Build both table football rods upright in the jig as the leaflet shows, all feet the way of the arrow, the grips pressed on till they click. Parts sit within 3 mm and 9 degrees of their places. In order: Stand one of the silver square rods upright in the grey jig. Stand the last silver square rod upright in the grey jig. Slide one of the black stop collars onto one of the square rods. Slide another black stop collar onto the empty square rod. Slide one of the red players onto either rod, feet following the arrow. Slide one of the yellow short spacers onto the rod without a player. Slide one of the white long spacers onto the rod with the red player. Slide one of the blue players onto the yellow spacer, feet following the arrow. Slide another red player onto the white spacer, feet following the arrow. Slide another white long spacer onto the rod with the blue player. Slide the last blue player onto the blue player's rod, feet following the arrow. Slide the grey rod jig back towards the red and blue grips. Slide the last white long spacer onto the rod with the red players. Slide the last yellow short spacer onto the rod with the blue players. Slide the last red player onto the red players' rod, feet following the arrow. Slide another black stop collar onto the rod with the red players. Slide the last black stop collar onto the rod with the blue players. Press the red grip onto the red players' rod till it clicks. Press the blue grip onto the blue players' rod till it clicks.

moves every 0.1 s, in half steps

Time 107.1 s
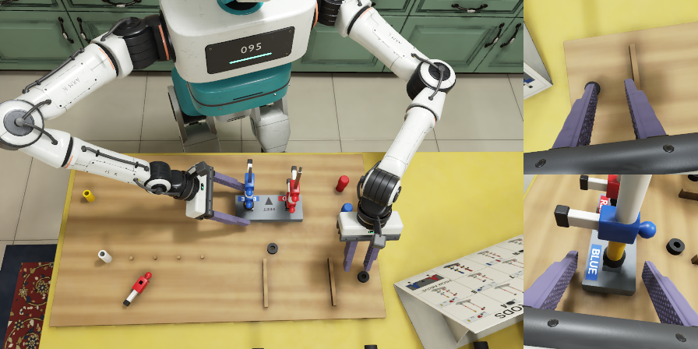C563 R509762359577564501502499400088e399671362 L575749315501593463400500497038e611687405

hold
hold
hold
R492488497514518481500
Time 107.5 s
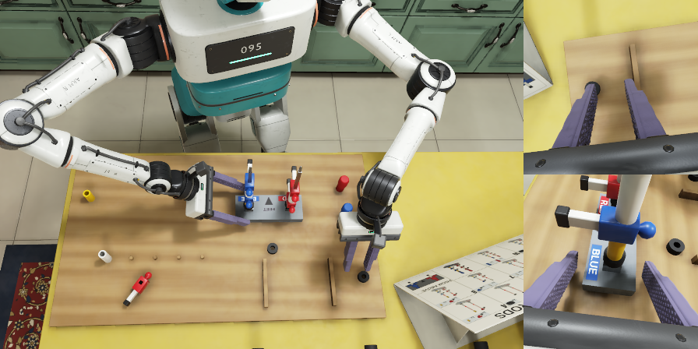C563 R509762359578563501501500400088e400671362 L575749315501593463400500497038e611687405

R482476492527534461500
R468470490521532457500e408580586 Le498500501
R459470484511526463500e424560590
R451472481501520471500e441534583
